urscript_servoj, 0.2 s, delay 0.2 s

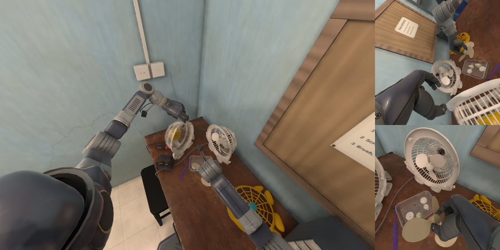R joints 1 22 -55 90 -8 -89 103, 450 30 122, 6 38 -92, 73 -65 -22, 9, tips 16 32 123, 16 66 125, 6 46 62, -10 43 56, -22 42 51. L joints 42 67 -54 55 98 -87 -106, 610 230 306, 41 -22 -88, 24 96 -13, 44, tips 15 -18 124, 24 -76 126, 6 -77 125, -10 -41 66, -22 -39 60. Torso joints 663. Camera 113 27 778, 68 22 -70, 31 -95 0
servoj([0.0202, 0.3909, -0.9585, 1.5627, -0.1443, -1.5524, 1.7979]) # right
rq_move(232) # right
set_thumb([0.016, 0.032, 0.123]) # right
set_index([0.016, 0.066, 0.125]) # right
set_middle([0.006, 0.046, 0.062]) # right
set_ring([-0.010, 0.043, 0.056]) # right
set_little([-0.022, 0.042, 0.051]) # right
servoj([0.7266, 1.1655, -0.9378, 0.9623, 1.7159, -1.5114, -1.8556]) # left
rq_move(139) # left
set_thumb([0.015, -0.018, 0.124]) # left
set_index([0.024, -0.076, 0.126]) # left
set_middle([0.006, -0.077, 0.125]) # left
set_ring([-0.010, -0.041, 0.066]) # left
set_little([-0.022, -0.039, 0.060]) # left
set_torso([0.663])

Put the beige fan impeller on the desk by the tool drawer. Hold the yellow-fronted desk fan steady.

servoj([0.0338, 0.3491, -1.0549, 1.5854, -0.2833, -1.7038, 1.6588]) # right
rq_move(255) # right
set_thumb([0.022, 0.072, 0.101]) # right
set_index([0.024, 0.023, 0.101]) # right
set_middle([0.006, 0.045, 0.063]) # right
set_ring([-0.011, 0.042, 0.056]) # right
set_little([-0.021, 0.042, 0.051]) # right
servoj([0.7727, 1.0674, -0.9006, 1.0561, 1.7309, -1.4260, -1.6100]) # left
set_index([0.023, -0.076, 0.125]) # left
set_middle([0.006, -0.076, 0.125]) # left
set_ring([-0.010, -0.040, 0.065]) # left
set_little([-0.021, -0.039, 0.060]) # left
